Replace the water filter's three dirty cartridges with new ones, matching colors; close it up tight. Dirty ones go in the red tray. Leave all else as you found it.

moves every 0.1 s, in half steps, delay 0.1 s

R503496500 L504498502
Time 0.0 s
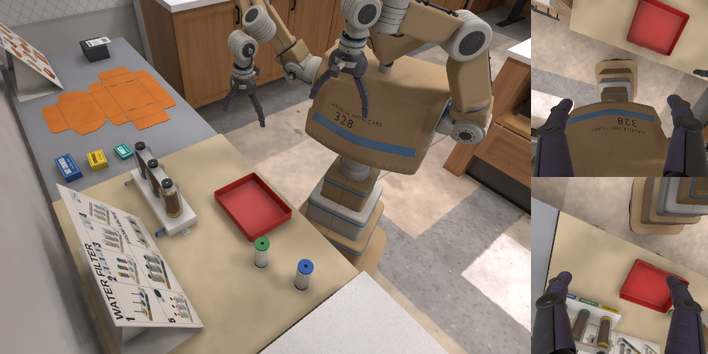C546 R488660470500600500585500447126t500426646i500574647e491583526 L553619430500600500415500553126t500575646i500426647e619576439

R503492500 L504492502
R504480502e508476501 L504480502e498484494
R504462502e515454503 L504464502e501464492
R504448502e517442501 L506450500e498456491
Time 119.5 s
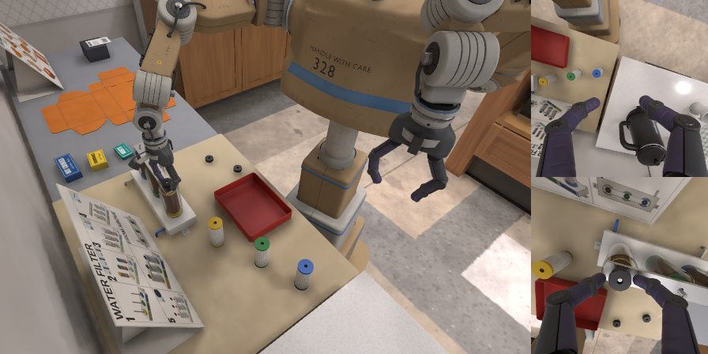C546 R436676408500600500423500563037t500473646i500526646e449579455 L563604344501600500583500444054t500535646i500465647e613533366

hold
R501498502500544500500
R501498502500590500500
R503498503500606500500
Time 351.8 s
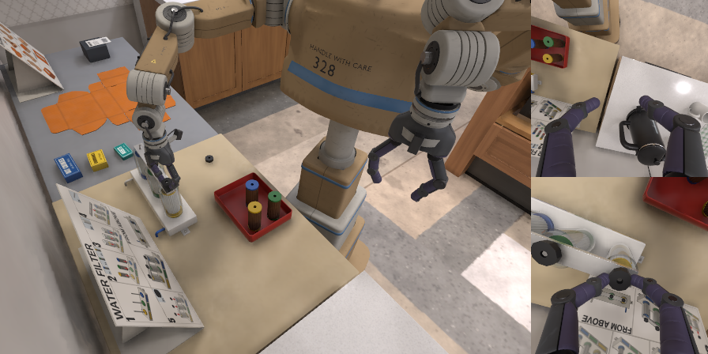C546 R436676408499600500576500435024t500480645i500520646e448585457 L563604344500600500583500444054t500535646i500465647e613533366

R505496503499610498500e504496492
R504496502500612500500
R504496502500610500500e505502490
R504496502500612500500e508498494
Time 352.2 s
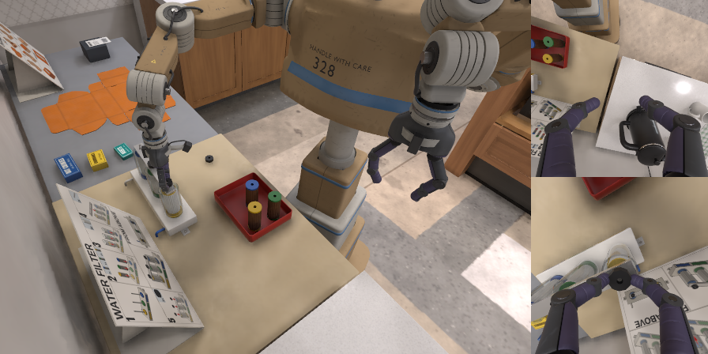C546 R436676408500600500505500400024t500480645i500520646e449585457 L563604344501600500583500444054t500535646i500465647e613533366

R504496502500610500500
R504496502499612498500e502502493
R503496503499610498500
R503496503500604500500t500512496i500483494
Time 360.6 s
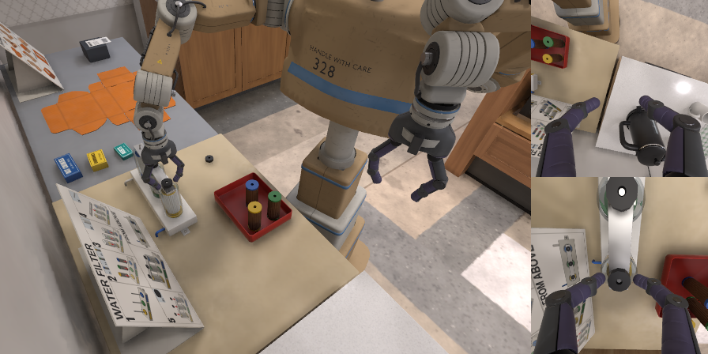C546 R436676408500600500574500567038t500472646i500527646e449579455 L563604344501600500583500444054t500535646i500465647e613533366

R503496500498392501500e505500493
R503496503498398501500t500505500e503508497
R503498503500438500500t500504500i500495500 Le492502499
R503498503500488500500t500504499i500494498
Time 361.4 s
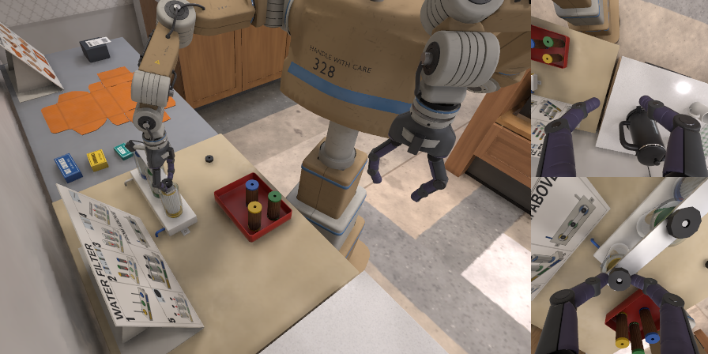C546 R436676408500600500527500596026t500478646i500521646e449582456 L563604344501600500583500444054t500535646i500465647e613533366

R503496503500608500500
R503496503500610500500e504508492
R503496503500610500500
R503496503500610500500e504502489
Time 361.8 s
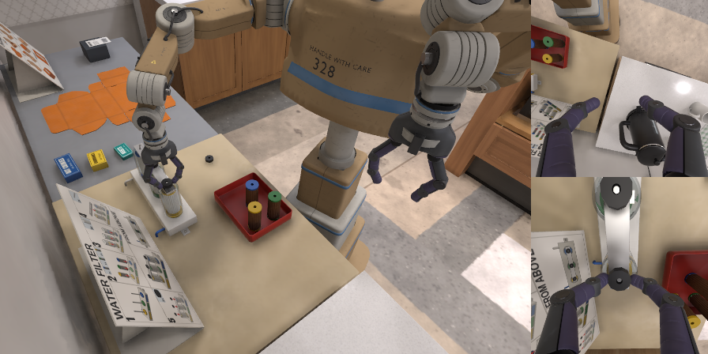C546 R436676408500600500593500536026t500478646i500521646e448585457 L563604344501600500583500444054t500535646i500465647e613533366

R503496503502610499500
R503496503502608499500e508502488
R504496505500610500500e504496492
R504496505500610500500
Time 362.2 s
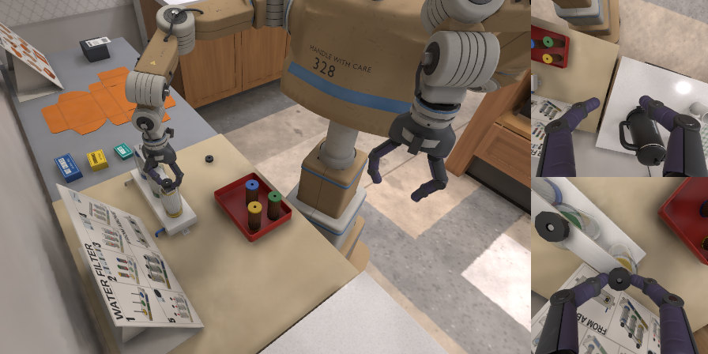C546 R436676408500600500594500466026t500478646i500521646e449586456 L563604344501600500583500444054t500535646i500465647e613533366

R504496505500610500500e505500493
R504496505500608500500
R503496503500608500500e506500492
R505496503500606500500e506498492
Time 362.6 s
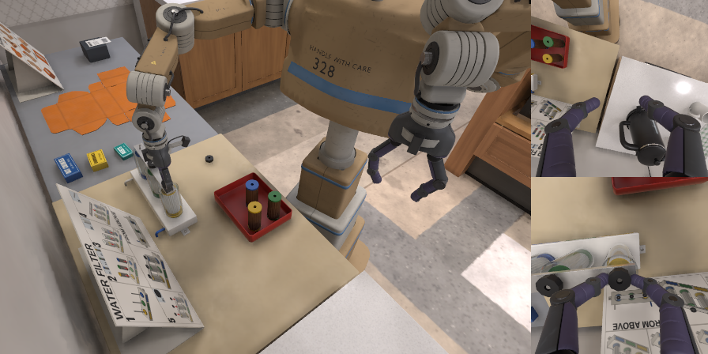C546 R436676408500600500528500404026t500478645i500521646e448585457 L563604344501600500583500444054t500535646i500465647e613533366

R505496503500608500500e506502495
R504496502500610500500e508502494
R504496502500608500500e508498491
R504494502500610500500
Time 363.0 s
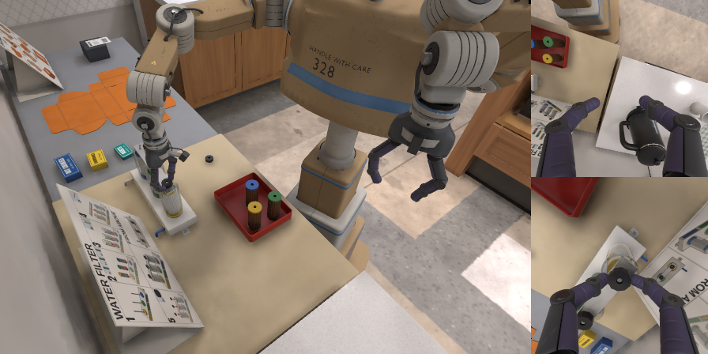C546 R436676408500600501450500413026t500478645i500521646e449585456 L563604344501600500583500444054t500535646i500465647e613533366

R504496502500612500500
R504496502498602501500t500512496i500482494
R504496502498562501500t500504499i500494499
R504496502500524500500t500499500i500501500
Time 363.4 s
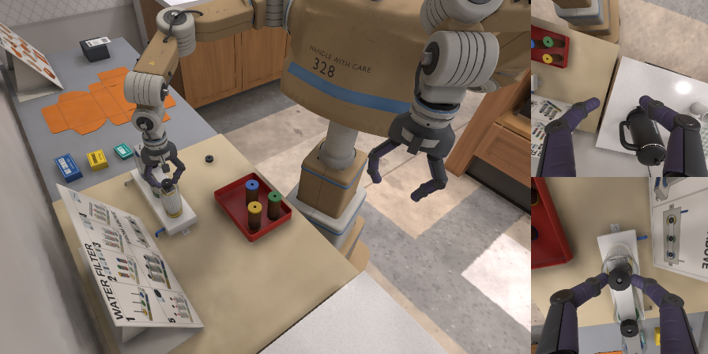C546 R436676408500600500406500466026t500478646i500521646e448588457 L563604344501600500583500444054t500535646i500465647e613533366

Rt500497500i500503500
Rt500496500i500503500
hold
R503496503i500502500
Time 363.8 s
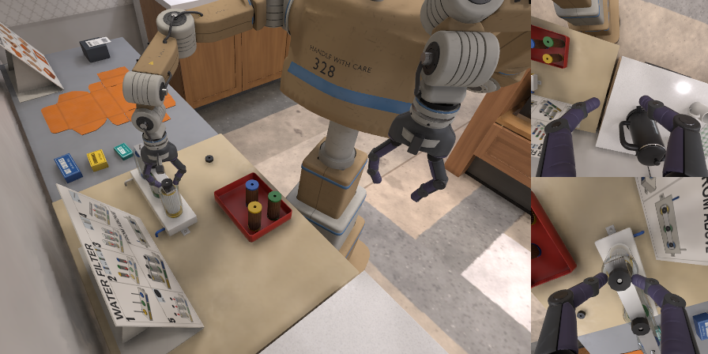C546 R436676408500600500403500477033t500474646i500524647e449588457 L563604344501600500583500444054t500535646i500465647e613533366

hold
Rt500499500i500502500
hold
R501496504
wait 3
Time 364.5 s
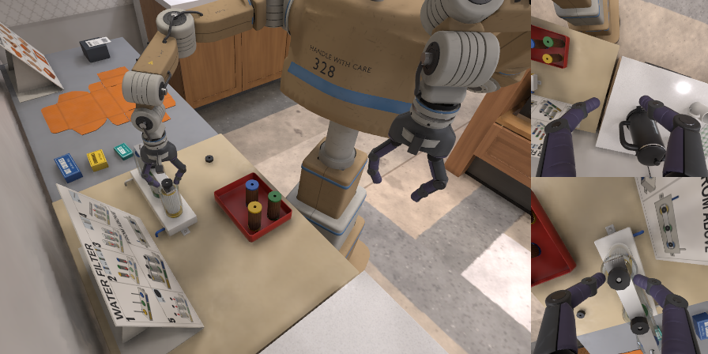C546 R435676408500600500403500477038t500473646i500527647e449588457 L563604344501600500583500444054t500535646i500465647e613533366

R504496502500454500500e506488495
R504496502500410500500 Le493502501
R504496505500394500500
R503496503500390500500
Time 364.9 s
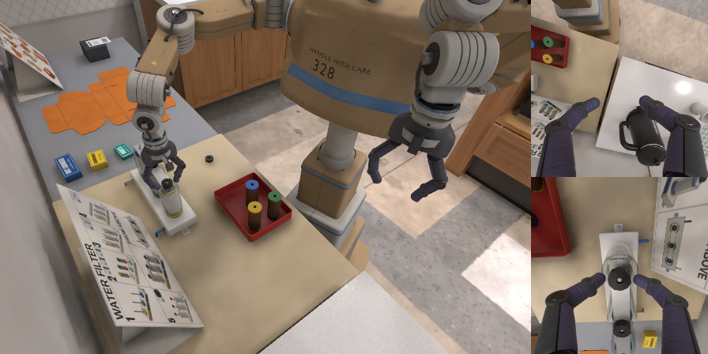C546 R436676408500600500428500430038t500473646i500527647e449584456 L563604344500600500583500444054t500535646i500465647e613533366

R504500505500392500500
R504496502500392500500
R501496502500390500500
R503496503500394500500
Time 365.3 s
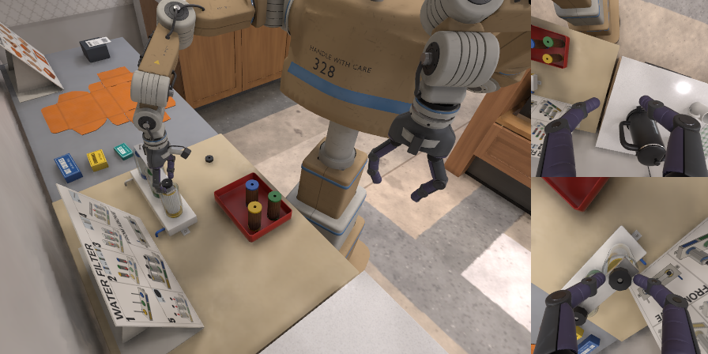C546 R436676408500600500492500400038t500473646i500527647e449582456 L563604344501600500583500444054t500535646i500465647e613533366

R504496502500394500500
R503498503500392500500e504498492
R503496503500392500500
R503496503500392500500e503506495
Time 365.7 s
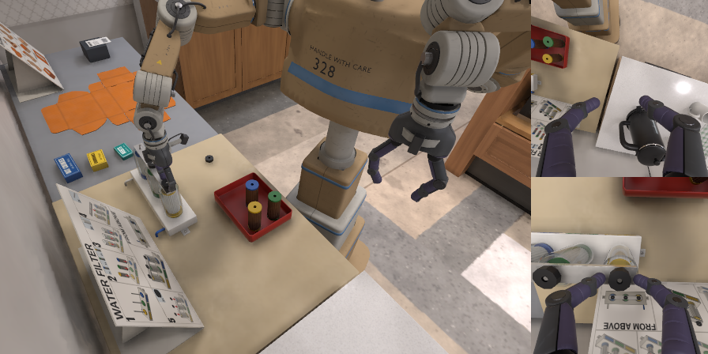C546 R436676409500600500567500426038t500473646i500527647e449580455 L563604344501600500583500444054t500535646i500465647e613533366

R501496502500392500500
R503498503500392500500e502504493
R504496502498392501500e503504497
R503498503498394501500e503506497
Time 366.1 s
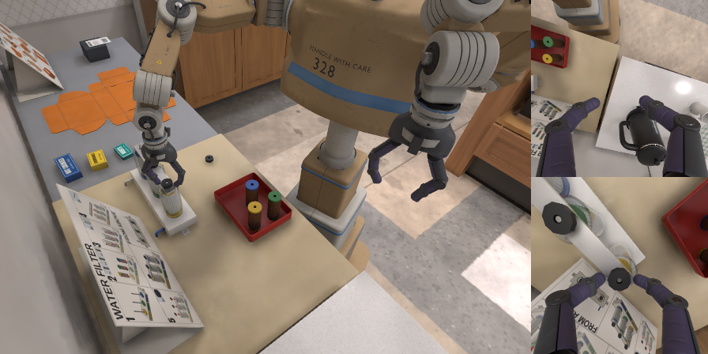C546 R436676408500600500600500509038t500473646i500527647e449580456 L563604344500600500583500444054t500535646i500465647e613533366

R503496503500392500500e505504493
R503496503500392500500e505504493
R503498503500392500500
R501496502498392501500t500505500i500495500e503500495
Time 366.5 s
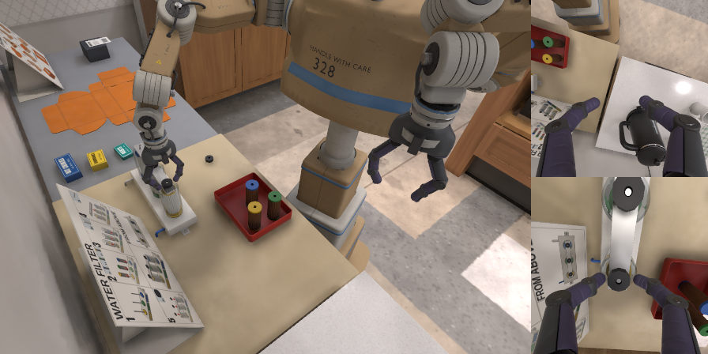C546 R436676409501600500570500572038t500473646i500527647e449580456 L563604344501600500583500444054t500535646i500465647e613533366

R503496500498392501500e503506495
R503498503501402502500t500505500i500495500
R503498503500440500500t500502500i500498500
R503496503500488500500t500507498i500489497
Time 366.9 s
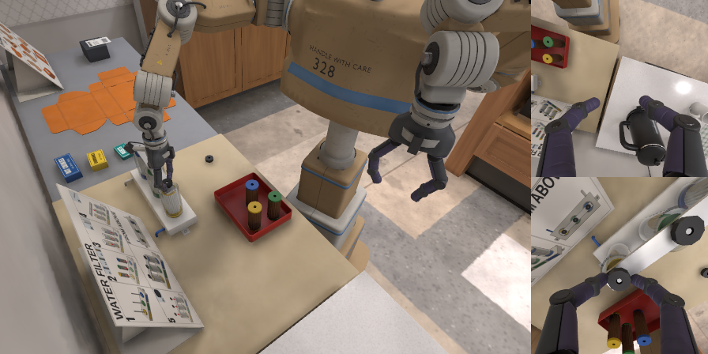C546 R436676408500600500503500600028t500477646i500522647e450579455 L563604344501600500583500444054t500535646i500465647e613533366

R503496503500542500500t500519492i500473488
R503498503500584500500t500529486i500460477
R503496503500602500500t500527487i500463479
R503496503500608500500t500526488i500463480
